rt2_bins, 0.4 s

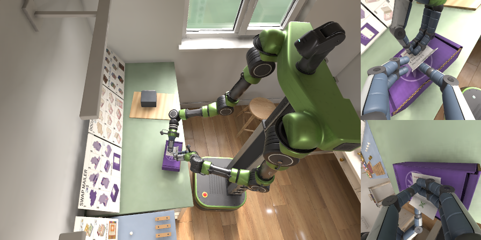R 486 -22 74, 7 64 -77, -4 -77 -64, 0, tips 0 -8 145, 12 0 145, -12 0 145. L 430 3 77, 68 -40 -61, -70 -62 -37, 20, tips 0 5 144, 12 -31 147, -12 -33 146. Base. Camera 488 546 1387, -4 -53 -85, -100 -2 6

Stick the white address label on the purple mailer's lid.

0 128 128 128 128 128 128 255 128 128 128 128 128 128 128 128 128 122 156 131 128 128 128 212 128 128 128 128 127 127 128 127 128 128 128 128
